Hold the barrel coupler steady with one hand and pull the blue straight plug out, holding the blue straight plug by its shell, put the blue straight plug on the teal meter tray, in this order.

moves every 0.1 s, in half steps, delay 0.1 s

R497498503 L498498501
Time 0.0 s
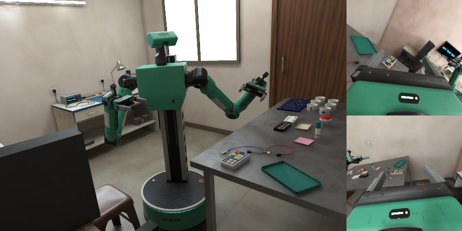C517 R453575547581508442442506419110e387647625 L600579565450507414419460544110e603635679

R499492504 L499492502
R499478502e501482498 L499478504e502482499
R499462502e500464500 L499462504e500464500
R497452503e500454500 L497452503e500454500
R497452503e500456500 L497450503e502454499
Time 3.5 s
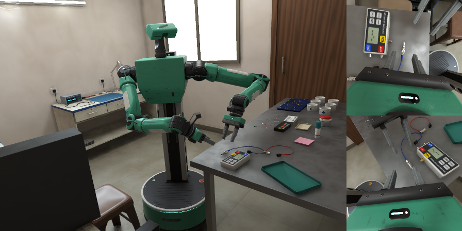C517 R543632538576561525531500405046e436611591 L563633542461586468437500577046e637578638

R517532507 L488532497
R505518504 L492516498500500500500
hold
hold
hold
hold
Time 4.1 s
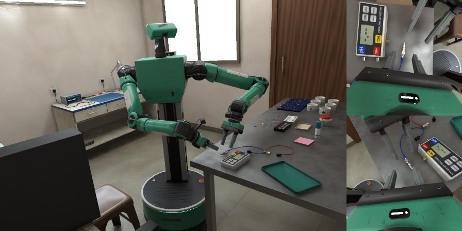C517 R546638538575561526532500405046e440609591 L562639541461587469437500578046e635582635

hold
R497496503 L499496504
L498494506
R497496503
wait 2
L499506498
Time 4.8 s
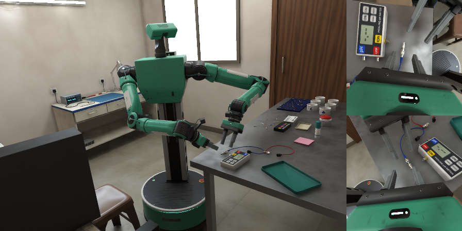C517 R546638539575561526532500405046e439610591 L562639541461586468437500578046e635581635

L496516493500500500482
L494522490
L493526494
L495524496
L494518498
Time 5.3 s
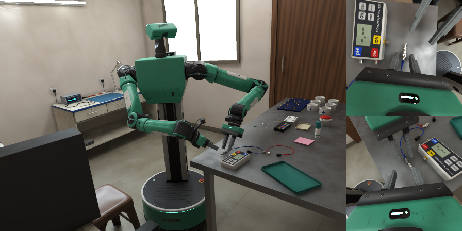C517 R546638539575561526532500405046e439610591 L561644539461587469437500578028e633586634

L496512501
L498508501
hold
L499500502
L498498501500502500472
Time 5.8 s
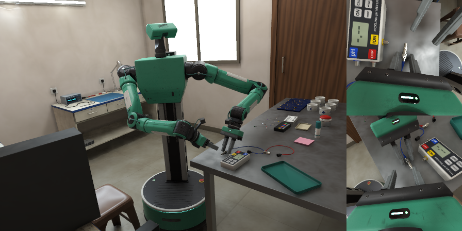C517 R546638539575561526532500405046e439610591 L560647539461587469437500578028e632589634

hold
hold
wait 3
L497494503500502500500
L495492505500506500500
L490490506498514499500
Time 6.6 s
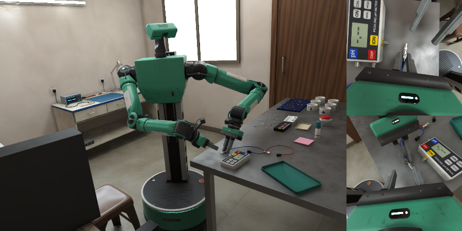C517 R546638539575561526532500405046e439610591 L560647539460587470439500579013e632589634

L488490507498522499500
L483492508500528500500
L483496508500530500500
L483500508500528500500
L485504508500524500500
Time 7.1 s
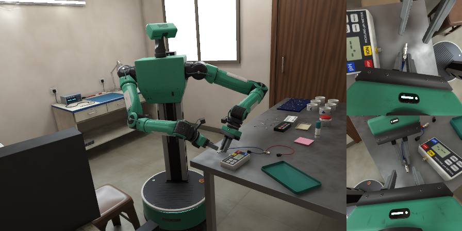C517 R546638539575561526532500405046e439610591 L557646540455587479458500591013e631589631

L488506507500516500500
L493506504500510500500
L495502503
hold
hold
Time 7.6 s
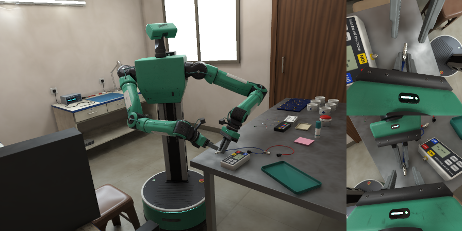C517 R546638539575561526532500405046e439610591 L555647541452586484468500595013e630592629

hold
R507504506
R512512509500500500482e507492496
R514522510e504490493
R511526507e504490493
R509526506e507494496
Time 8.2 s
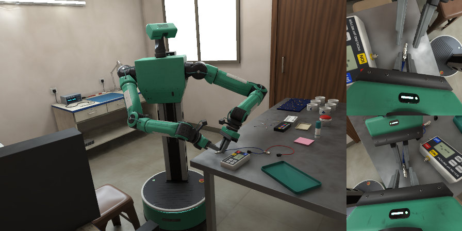C517 R548642540575561526532500405028e440609590 L555647541452586484468500595013e630592629

R505520505
R503516503
R501510502e505492497
hold
R498498501
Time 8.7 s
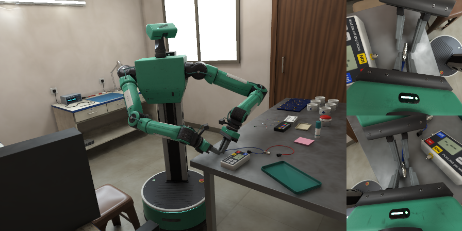C517 R550647540575561526533500405028e441608590 L555647541452586484468500595013e630592629

hold
R499498504500500500472
hold
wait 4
L501498502
L503498503
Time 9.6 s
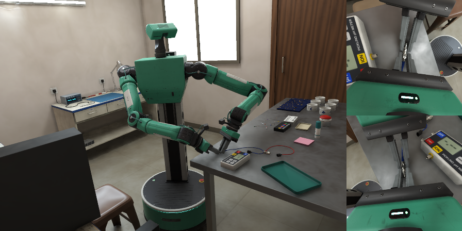C517 R550647540575561526532500405010e440608590 L555647541452586484468500595013e630592629

L507498504
L509498505
L513498506
L515498506
L515500506
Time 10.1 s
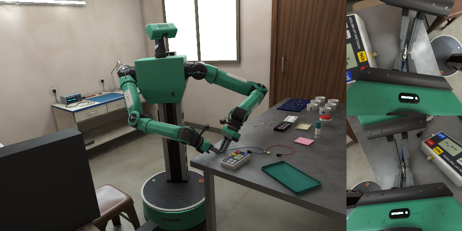C517 R551647541575561526533500405010e441608590 L556647542452586484468500595013e631591630

L511500505
L511500505
L511500507501500498500
L507500506
hold
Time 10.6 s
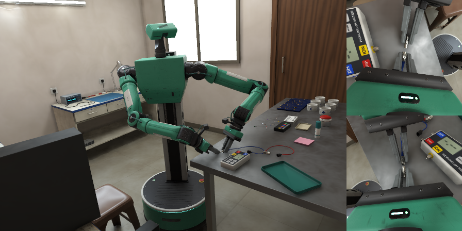C517 R550647540575561526533500405010e440608590 L559647543452586484468500595013e632587631

hold
R498498501500500500520 L501484502
L504466499
L510446494500498500500
R497496503 L514434487500492500500
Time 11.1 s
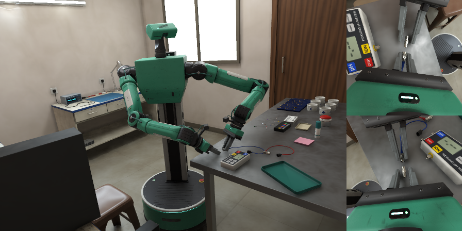C517 R550647540575561526533500405030e440608590 L560644543453587484468500595013e633585631

R495486503 L527424470500482500500e510464492
R491476502 L538422452500472500500e507472489
R485462502 L548430437500466500500e500488484
R480452505 L554442425500466500500
R477440515 L555458420498468499500
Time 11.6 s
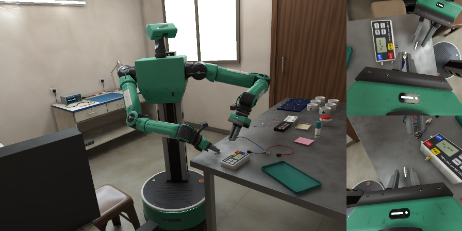C517 R548643540575561526532500405030e438608589 L569626532457587476450499587013e636576628

R478432527 L559468414498468499500
R483434541 L557478414498468499500
R488442551500500500500 L559484413498470499500
R493456556 L560494411501470498500
R498468553 L560500411501470498500
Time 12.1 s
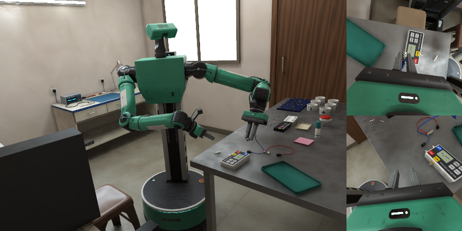C517 R543627548575562525532500405030e427608587 L585618510465586464428499569013e631583618

R499480541e496510507 L558508410499468498500
R500486531 L558514410499468498500
R499492518 L557524414499466498500
L556534418499466498500
L549548426499464498500
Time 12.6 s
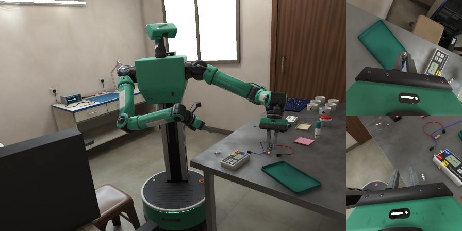C517 R543622557575561525532500405030e424610589 L601621486477587456411499545013e620589601

L542558437498464499500
L531562457499472498500
L520560472499482498500
L510552486e470522481
L503540497
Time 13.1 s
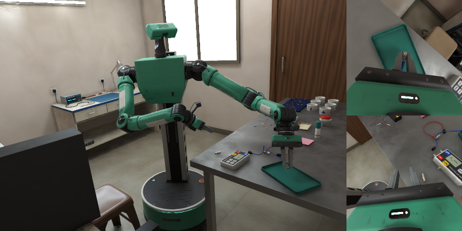C517 R543622557575561525532500405030e424610589 L612636470489587451402499521013e610594590

L501522502
L499506504
hold
hold
hold
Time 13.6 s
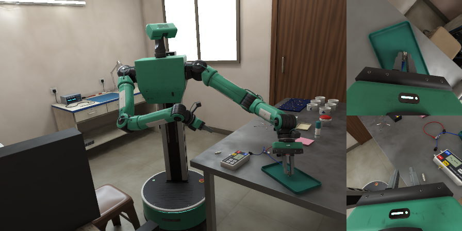C517 R543622557575561525532500405030e424610589 L612642470490587451402500520013e608596590

hold
hold
hold
hold
hold
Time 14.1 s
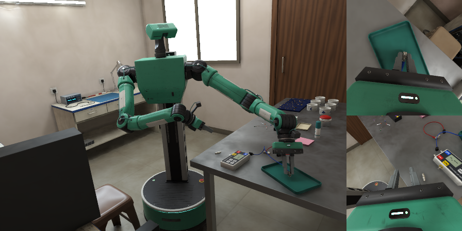C517 R543622557575561525532500405030e424610589 L612642470490587451402500520013e608596590

hold
L499500502
L499506502
L497508503
L497508503
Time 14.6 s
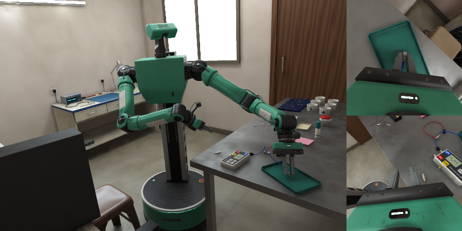C517 R543622557575561525532500405030e424610589 L613643470490587451402500520013e608596590

L499506504
L499506502
L499506502
L498508501
L497508503
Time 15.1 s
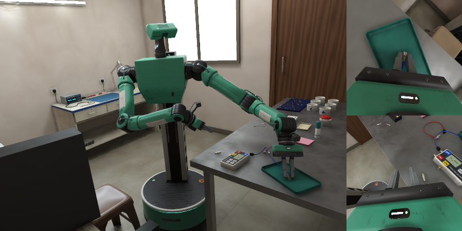C517 R543622557575561525532500405030e424610589 L613646470490587451402500520013e607597589

L499496504
hold
hold
hold
hold
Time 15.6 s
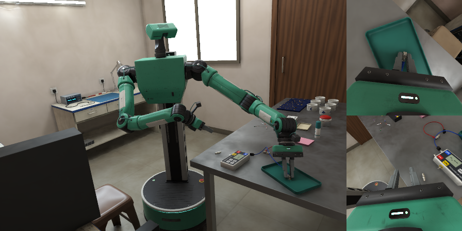C517 R543622557575561525532500405030e424610589 L613646470490587451402500520013e607597590

hold
L498496501
L497496503500500500519
L497496503
hold
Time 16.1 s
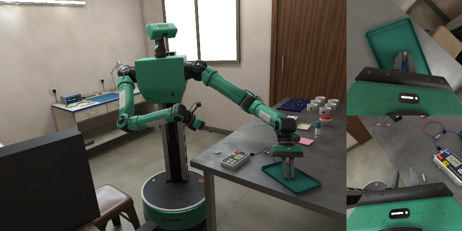C517 R543622557575561525532500405030e424610589 L612646470490587451402500520019e607597589

hold
hold
hold
L499492504
L498484506
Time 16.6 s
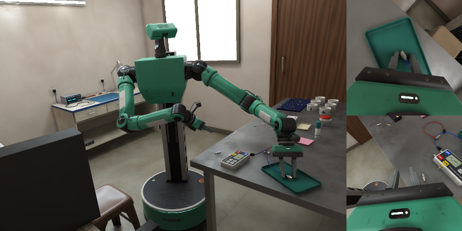C517 R543622557575561525532500405030e424610589 L612646470490587451402500520032e607597590

L500472508
L501458511
L502444515
L502432517
L502424517
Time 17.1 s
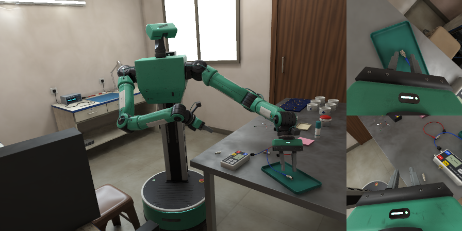C517 R543622557575561525532500405030e424610589 L613638472490587451402500520032e611595592

L502420517
L502422517
L502430515
L499442512
L499456510
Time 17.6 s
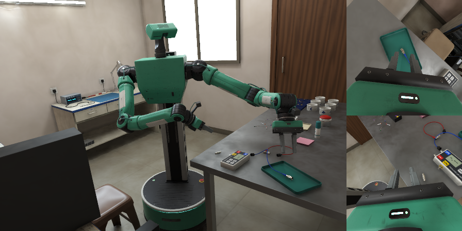C517 R543622557575561525532500405030e424610589 L614619475490587451402500520032e616588594

L498470508
L498484506
hold
hold
hold
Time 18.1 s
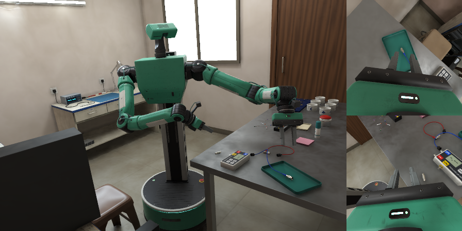C517 R543622557575561525532500405030e424610589 L614612477490587451402500520032e618585594

hold
hold
hold
hold
hold
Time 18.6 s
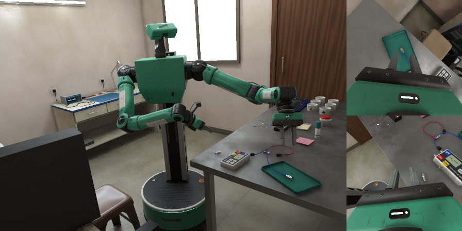C517 R543622557575561525532500405030e424610589 L614612477490587451402500520032e618585594

hold
hold
hold
hold
hold
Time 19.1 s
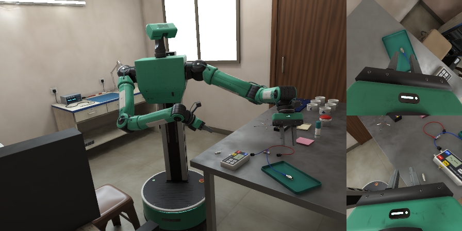C517 R543622557575561525532500405030e424610589 L614612477490587451402500520032e618585594

done
